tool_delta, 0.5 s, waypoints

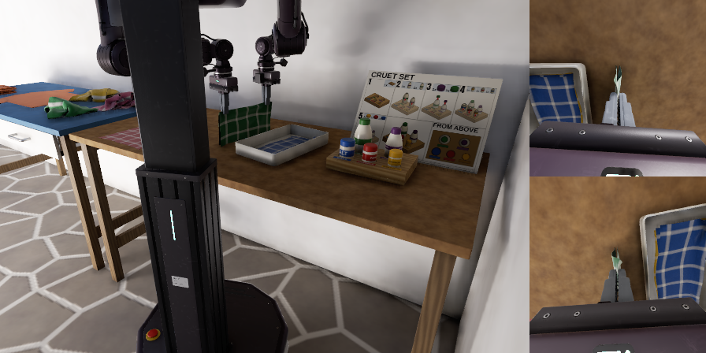R 4 292 1384, 0 100 0, 67 0 -74, 2. L -147 293 1246, 0 100 1, -67 -1 74, 2. Base. Camera 1232, 0 41 91, 100 1 0

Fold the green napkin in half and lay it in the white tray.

R500500500500500500501 L500500500500500500501 B480409538
